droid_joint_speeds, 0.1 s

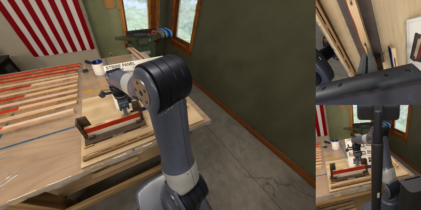R joints -14 27 81 0 71 -76, 498 113 133, 0 0 -100, 100 1 0, 3. Torso joints 499. Base. Camera 16 122 628, 66 -28 -70, -39 -92 0

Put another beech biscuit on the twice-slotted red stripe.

[-0.03, 0.02, 0.04, -0.03, -0.04, 0.06, 1.00, 0.000, 0.000, 0.000, 0.00]
